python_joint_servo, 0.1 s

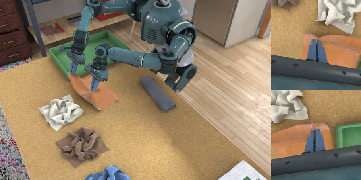R joints 100 5 -99 64 -95 74 51, 610 16 120, 37 5 -93, 16 -99 1, 3. L joints 104 41 -99 93 -99 79 63, 570 205 131, 37 6 -93, 16 -99 0, 2. Torso joints 273. Base. Camera 868 1104 999, -37 -62 -69, -86 51 1
right.servo_j([1.749, 0.094, -1.719, 1.117, -1.652, 1.288, 0.894])
right.gripper.move(0.003)
left.servo_j([1.807, 0.709, -1.725, 1.629, -1.736, 1.379, 1.102])
left.gripper.move(0.002)
torso.move(0.273)
base.move(0.000, 0.000, 0.000)

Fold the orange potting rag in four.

right.servo_j([1.742, 0.139, -1.725, 1.205, -1.663, 1.274, 0.911])
right.gripper.move(0.004)
left.servo_j([1.800, 0.725, -1.731, 1.704, -1.753, 1.395, 1.190])
left.gripper.move(0.003)
